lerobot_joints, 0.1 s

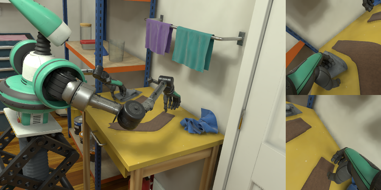R joints 67 38 -50 78 57 -66 8, 657 -199 913, 0 0 -100, 93 36 0, 36, tips 15 21 124, 21 72 125, 4 72 125, -12 73 122, -28 75 110. L joints 50 48 -55 118 24 -72 56, 538 134 881, 18 -1 -98, -98 8 -18, 48, tips 15 -16 124, 21 -78 125, 4 -79 125, -12 -79 122, -28 -81 110. Torso joints 237. Base. Camera -272 -1127 1515, 58 72 -38, 80 -60 7
{"right_j1.pos": 67.1, "right_j2.pos": 37.7, "right_j3.pos": -49.8, "right_j4.pos": 78.0, "right_j5.pos": 57.2, "right_j6.pos": -66.4, "right_j7.pos": 7.9, "right_grip.pos": 37, "right_thumb_x.pos": 15.0, "right_thumb_y.pos": 21.3, "right_thumb_z.pos": 124.3, "right_index_x.pos": 21.2, "right_index_y.pos": 72.2, "right_index_z.pos": 125.4, "right_middle_x.pos": 4.3, "right_middle_y.pos": 71.8, "right_middle_z.pos": 125.0, "right_ring_x.pos": -12.4, "right_ring_y.pos": 73.1, "right_ring_z.pos": 122.0, "right_little_x.pos": -27.8, "right_little_y.pos": 75.3, "right_little_z.pos": 109.5, "left_j1.pos": 50.5, "left_j2.pos": 47.6, "left_j3.pos": -55.0, "left_j4.pos": 117.7, "left_j5.pos": 23.8, "left_j6.pos": -72.0, "left_j7.pos": 55.6, "left_grip.pos": 50, "left_thumb_x.pos": 15.2, "left_thumb_y.pos": -15.6, "left_thumb_z.pos": 124.2, "left_index_x.pos": 21.0, "left_index_y.pos": -78.4, "left_index_z.pos": 125.3, "left_middle_x.pos": 3.8, "left_middle_y.pos": -78.5, "left_middle_z.pos": 125.5, "left_ring_x.pos": -12.5, "left_ring_y.pos": -78.6, "left_ring_z.pos": 122.0, "left_little_x.pos": -27.7, "left_little_y.pos": -80.9, "left_little_z.pos": 109.5, "t1.pos": 236.9, "forward.pos": 0.0, "left.pos": 0.0, "turn_left.pos": 0.0}

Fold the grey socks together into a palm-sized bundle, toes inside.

{"right_j1.pos": 67.1, "right_j2.pos": 37.7, "right_j3.pos": -49.8, "right_j4.pos": 78.0, "right_j5.pos": 57.2, "right_j6.pos": -66.4, "right_j7.pos": 7.9, "right_grip.pos": 37, "right_thumb_x.pos": 15.2, "right_thumb_y.pos": 21.7, "right_thumb_z.pos": 124.3, "right_index_x.pos": 21.2, "right_index_y.pos": 72.3, "right_index_z.pos": 125.4, "right_middle_x.pos": 4.3, "right_middle_y.pos": 71.9, "right_middle_z.pos": 125.1, "right_ring_x.pos": -12.5, "right_ring_y.pos": 72.9, "right_ring_z.pos": 122.0, "right_little_x.pos": -27.8, "right_little_y.pos": 75.1, "right_little_z.pos": 109.5, "left_j1.pos": 50.5, "left_j2.pos": 47.6, "left_j3.pos": -55.0, "left_j4.pos": 117.5, "left_j5.pos": 23.9, "left_j6.pos": -71.9, "left_j7.pos": 55.5, "left_grip.pos": 50, "left_thumb_x.pos": 15.3, "left_thumb_y.pos": -15.9, "left_thumb_z.pos": 124.2, "left_index_x.pos": 21.0, "left_index_y.pos": -78.0, "left_index_z.pos": 125.3, "left_middle_x.pos": 3.9, "left_middle_y.pos": -78.1, "left_middle_z.pos": 125.5, "left_ring_x.pos": -12.5, "left_ring_y.pos": -76.7, "left_ring_z.pos": 122.0, "left_little_x.pos": -27.7, "left_little_y.pos": -79.0, "left_little_z.pos": 109.5, "t1.pos": 236.9, "forward.pos": 0.0, "left.pos": 0.0, "turn_left.pos": 0.0}
